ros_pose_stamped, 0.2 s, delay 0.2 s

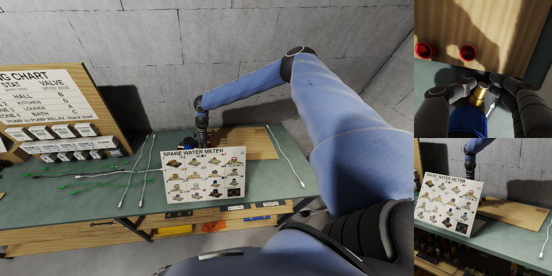R 775 -171 37, 2 3 -100, -100 9 -1, 26, tips 0 -25 177, 15 23 178, -15 24 179. Base. Head -16 46. Camera 136 -28 826, 66 -19 -72, -28 -96 0
pose: {position: {x: 0.7754, y: -0.1707, z: 0.0374}, orientation: {x: -0.675, y: 0.738, z: 0.007, w: 0.018}}
gripper: {position: 0.0258}
thumb: {thumb_x: 0.0000, thumb_y: -0.0249, thumb_z: 0.1768}
index: {index_x: 0.0152, index_y: 0.0227, index_z: 0.1782}
middle: {middle_x: -0.0152, middle_y: 0.0240, middle_z: 0.1785}
base: {forward: 0.0000, left: 0.0000, turn_left: 0.000}
head: {pan: -0.279, tilt: 0.803}

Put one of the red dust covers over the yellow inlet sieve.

pose: {position: {x: 0.7750, y: -0.1776, z: 0.0737}, orientation: {x: -0.617, y: 0.787, z: 0.004, w: 0.016}}
gripper: {position: 0.0363}
thumb: {thumb_x: 0.0000, thumb_y: -0.0300, thumb_z: 0.1768}
index: {index_x: 0.0152, index_y: 0.0289, index_z: 0.1782}
middle: {middle_x: -0.0152, middle_y: 0.0290, middle_z: 0.1785}
base: {forward: 0.0000, left: -0.0001, turn_left: 0.000}
head: {pan: -0.277, tilt: 0.803}
